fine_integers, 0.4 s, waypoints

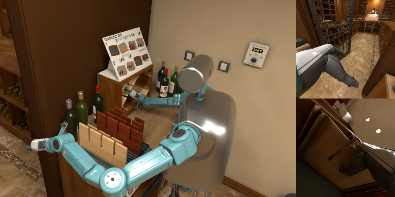R 635 -389 209, 97 -10 21, -8 72 69, 18, tips 15 30 125, 21 63 126, 4 63 125. L 669 360 254, 41 -52 -75, -80 -60 -3, 96, tips 16 9 124, 21 -100 126, 4 -103 126. Base. Camera -20 944 1053, 27 -81 -52, -92 -37 10
63457,-38867,20944,5862,12544,5688,1798,1457,3021,12452,2069,6330,12559,367,6308,12528,66877,36020,25442,23981,-12228,9293,9551,1558,890,12370,2073,-10005,12603,441,-10317,12578,0,0,0

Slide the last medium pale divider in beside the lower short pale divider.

61187,-38478,20962,5862,12544,5686,1851,1475,2967,12454,2066,6352,12555,368,6292,12526,66895,36045,25451,23981,-12228,9294,9600,1535,974,12432,2080,-10183,12544,447,-10298,12580,0,-3,3
